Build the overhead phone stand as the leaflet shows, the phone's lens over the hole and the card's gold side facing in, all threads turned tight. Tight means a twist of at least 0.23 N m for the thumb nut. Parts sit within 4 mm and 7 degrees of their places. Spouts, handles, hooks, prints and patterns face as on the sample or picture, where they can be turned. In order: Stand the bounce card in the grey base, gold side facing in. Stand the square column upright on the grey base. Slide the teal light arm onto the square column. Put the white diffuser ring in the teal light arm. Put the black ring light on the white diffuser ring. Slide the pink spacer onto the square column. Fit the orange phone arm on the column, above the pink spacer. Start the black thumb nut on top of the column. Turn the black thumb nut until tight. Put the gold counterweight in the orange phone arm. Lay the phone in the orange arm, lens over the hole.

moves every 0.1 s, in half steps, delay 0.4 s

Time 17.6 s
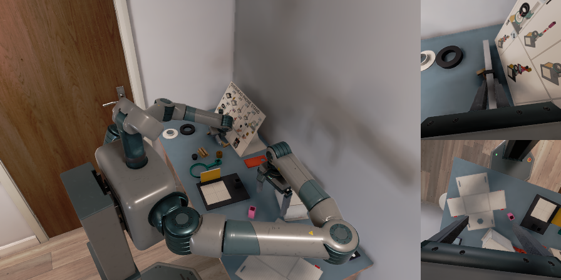C541 R554763456500600500444500583128e582705376 L501826631479581555594500535019e435741583

L499496499
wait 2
L499482499
L500464497499500499500
L500432494494500497500
L500406489487500496500
L505390469476500493500
L512388445466500489500
L521402419457500486500
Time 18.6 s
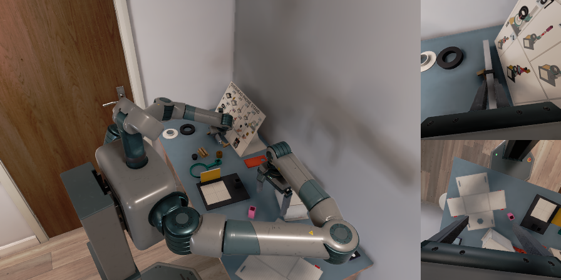C541 R554763456500600500444500583128e582705376 L501823631480581555594499535019e435740584

L523418402453500485500
L529436391452500483500
L530448384452502483500
L532458377452502483500e497490503
L532462374450502482500
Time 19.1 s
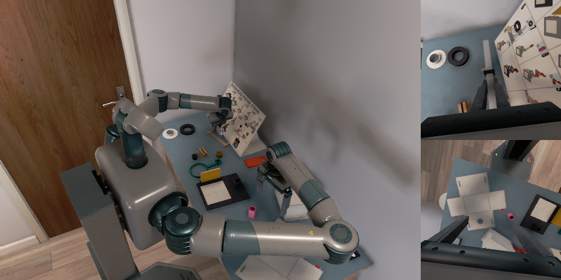C541 R554763456500600500445500583128e582705376 L503804623486591538594500535019e429731588

L533464372450500482500
L533464372450500482500
L533464372450500482500
L533462372450500482500
L532460374450500482500
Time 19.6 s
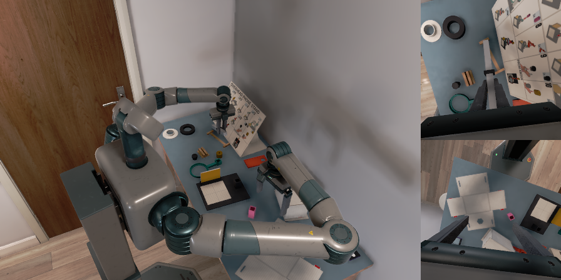C541 R554763456500600500445500583128e582705376 L509795601497600507594500534019e426727589

L533460372449502483500
L532460374449502483500
L532460374449502483500
L533458375450500482500e504532490
L533456375450500482500
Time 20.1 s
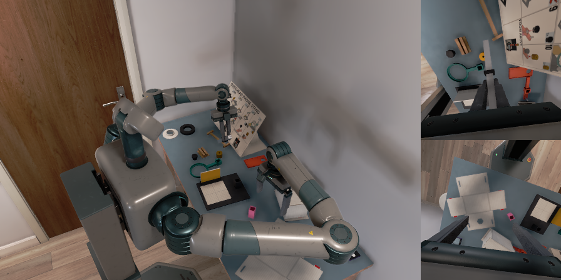C541 R554763456500600500444500583128e582705376 L515789579508597477594500534019e424730589

L532456377450500482500
L530458378450500482500
L530462381452500483500
L528468389455500483500
L522480409463500486500
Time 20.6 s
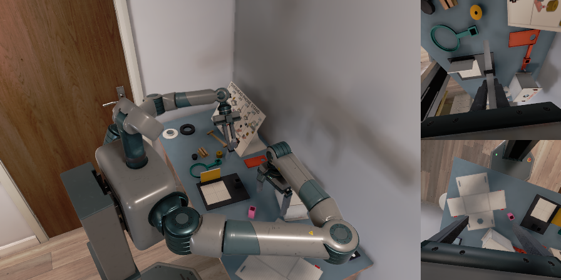C541 R554763456500600500444500583128e582705376 L522781555518583447594500533019e424736587

L515494436473500490500
hold
L503500483
hold
L499498496
